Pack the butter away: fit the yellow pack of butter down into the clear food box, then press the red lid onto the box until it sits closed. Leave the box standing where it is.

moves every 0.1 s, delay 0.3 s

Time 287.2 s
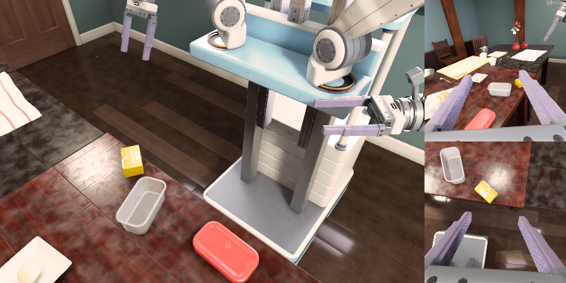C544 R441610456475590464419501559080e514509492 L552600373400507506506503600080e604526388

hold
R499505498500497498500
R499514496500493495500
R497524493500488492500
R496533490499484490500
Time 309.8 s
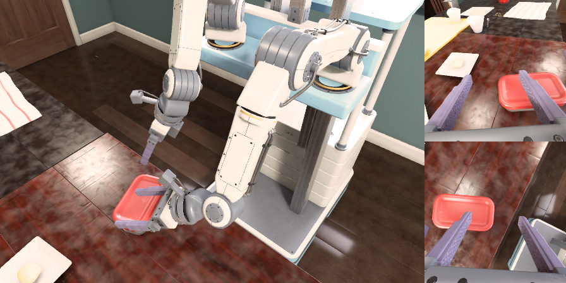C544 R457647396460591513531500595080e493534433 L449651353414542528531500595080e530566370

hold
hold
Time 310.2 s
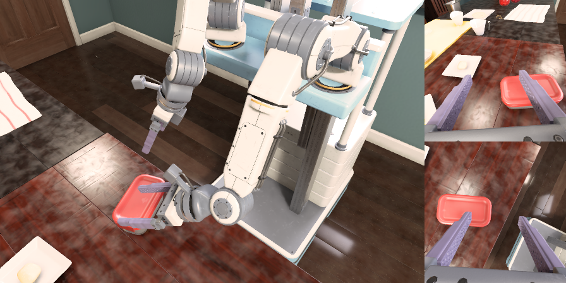C544 R459640397460591514531500595080e495529438 L452645351414542528531500595080e533561369

hold
hold
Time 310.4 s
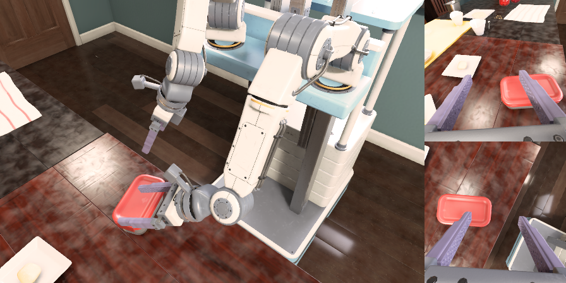C544 R459639397460591514531500595080e496529438 L452645351414542528531500595080e533561369

hold
hold
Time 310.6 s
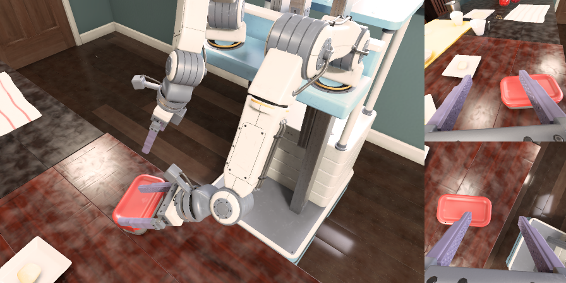C544 R459639397460591514531500595080e496529438 L452645351414542528531500595080e533561369

hold
hold
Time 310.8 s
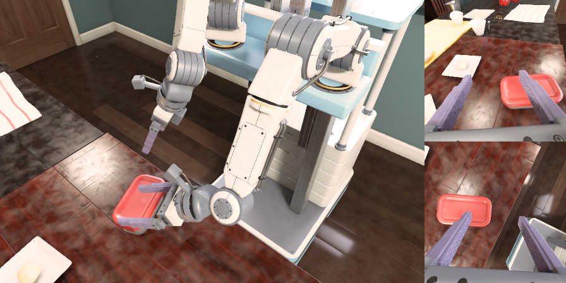C544 R459639397460591514531500595080e496529438 L452645351414542528531500595080e533561369

hold
hold
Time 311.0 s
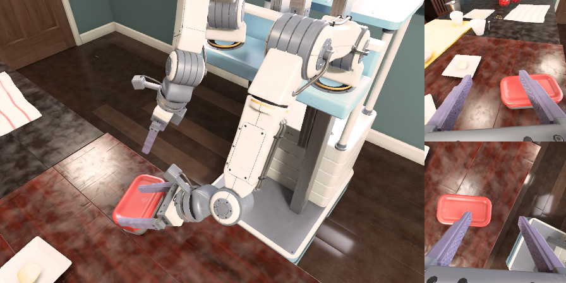C544 R459640397460591514531500595080e496529438 L452645351414542528531500595080e533561369

done
